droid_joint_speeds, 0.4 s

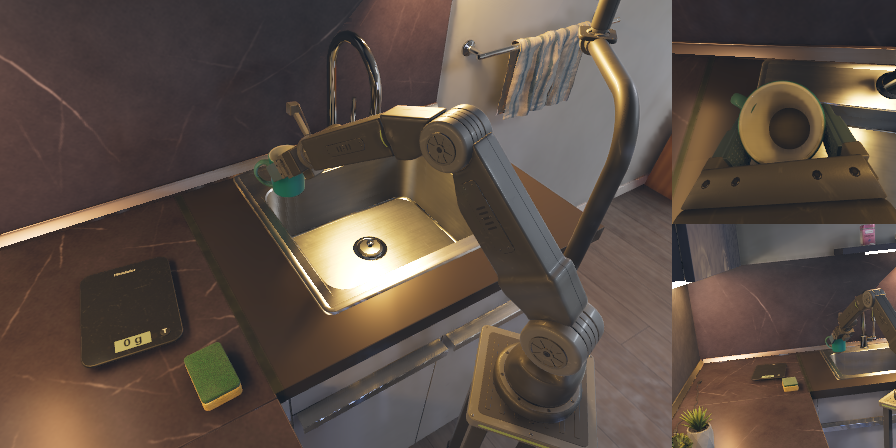R joints 24 39 84 -1 8 1, 572 -305 277, 69 -31 -66, -41 -91 0, 78. Camera 166 493 899, 26 -70 -67, -94 -34 0

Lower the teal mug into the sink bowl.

[0.19, 0.02, 0.58, -0.10, -0.59, 0.09, 0.28]
